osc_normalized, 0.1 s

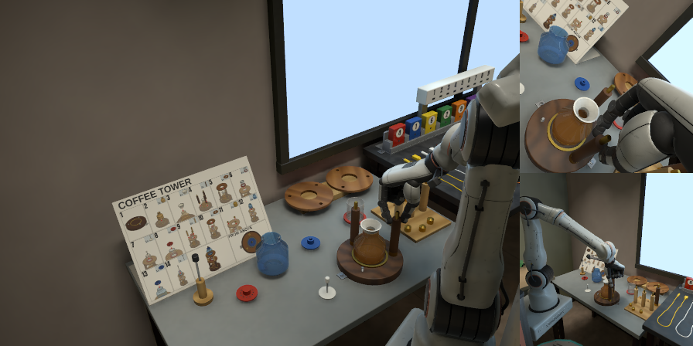R 337 -307 156, 0 1 -100, 100 0 0, 0, tips 9 50 177, 36 79 178, 10 63 98, -14 59 89, -31 57 80. Base. Camera -84 663 935, 59 -62 -52, -75 -66 -7

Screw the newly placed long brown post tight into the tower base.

[0.000, 0.000, 0.000, 0.000, 0.000, 0.000, 1.00, 0.010, 0.002, 0.002, -0.010, 0.006, -0.002, 0.000, 0.000, 0.000, 0.000, 0.000, 0.000, 0.000, 0.000, 0.000, 0.000, 0.000, 0.000]
